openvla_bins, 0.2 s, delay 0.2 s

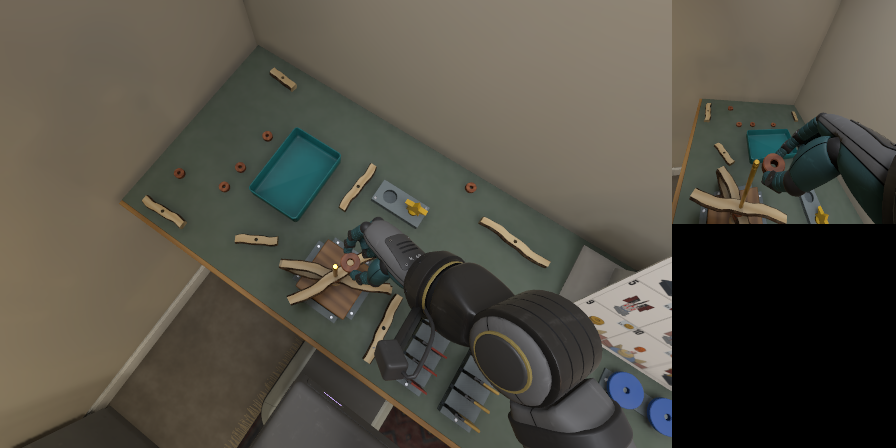R 22 46 394, -41 31 86, -26 -94 22, 12, tips 13 21 105, 13 54 106, 6 37 58. Base. Camera 729, 0 -23 -97

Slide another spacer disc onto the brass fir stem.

124 129 130 128 128 128 0 128 128 128 128 128 128 128 128 128 128 128 128
